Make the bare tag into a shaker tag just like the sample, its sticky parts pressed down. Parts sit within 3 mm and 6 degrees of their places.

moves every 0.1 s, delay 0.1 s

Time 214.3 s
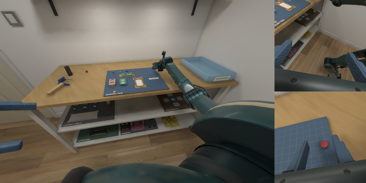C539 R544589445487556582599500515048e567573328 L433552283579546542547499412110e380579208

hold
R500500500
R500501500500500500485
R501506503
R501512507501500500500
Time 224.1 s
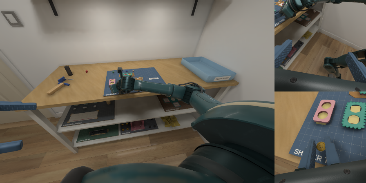C539 R466592378454558567583500556019e565569330 L433552283579546542547499412110e380579208

R545499521500513500500
R547502522500513499500
R546502521500513500500
R544502520500512500500
R539501518500511500500
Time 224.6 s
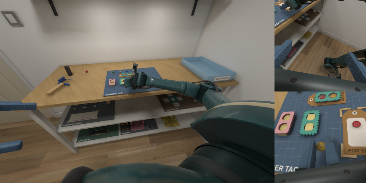C539 R488591388469559575592500538018e578566327 L433552283579546542547499412110e380579208

R531501514500509499500
R522500510500506499500
R515500507500504500500
R509501504500503500500
R506501503
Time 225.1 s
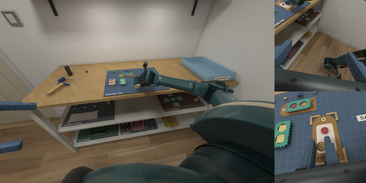C539 R506591395482559579598500522018e585564324 L433552283579546542547499412110e380579208

R504500502500501500500
hold
hold
hold
R498507505500501500500e495500503
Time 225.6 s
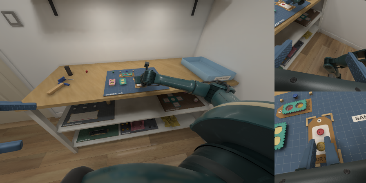C539 R508592396484559579598500520018e585563324 L433552283579546542547499412110e380579208

R497514509500503500500
R497515508
R498512505500501500500
R500508503
R500506501
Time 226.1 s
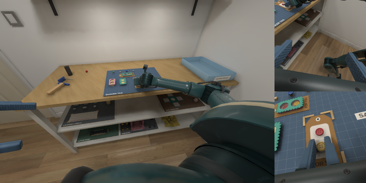C539 R507597400486559580599500517018e582565325 L433552283579546542547499412110e380579208

hold
hold
hold
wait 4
R500502500500500500512
hold
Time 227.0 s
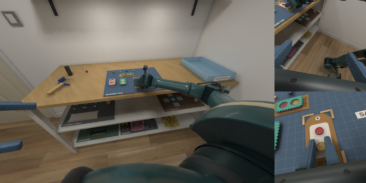C539 R507598400486558580599500517018e582566325 L433552283579546542547499412110e380579208

hold
hold
hold
R499495501
R499486501499500500536
R487479500500500500500
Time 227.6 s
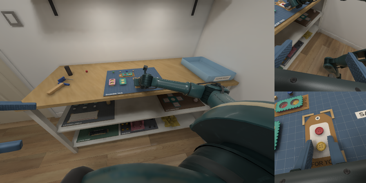C539 R507598400486559580599500517030e582566325 L433552283579546542547499412110e380579208

R472480498
R459485499
R453491499501501500500
R450495498
R449496498e453497510
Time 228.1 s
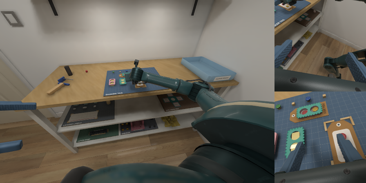C539 R491589400487558580599500517066e568567330 L433552283579546542547499412110e380579208

R449496498e455486510
R451495497501500500500e457479509
R457496497e462476507
R465497498e469477504
R476498499e477482502
